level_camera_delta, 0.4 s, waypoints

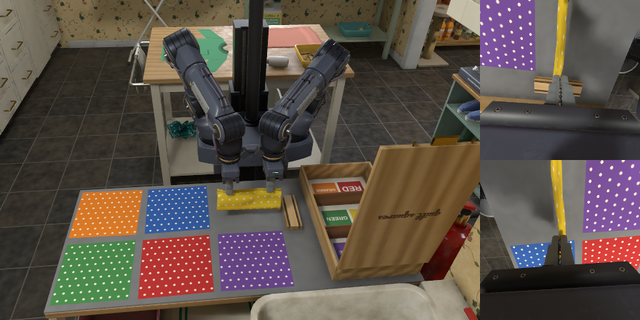R -17 823 892, 0 100 -1, 11 -1 -99, 2. L 106 824 906, 0 100 0, -11 0 99, 2. Base. Camera 946, 1 62 78, 100 -2 0

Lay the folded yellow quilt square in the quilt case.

R535453495501501500498 L535453495501500501498 B500500500
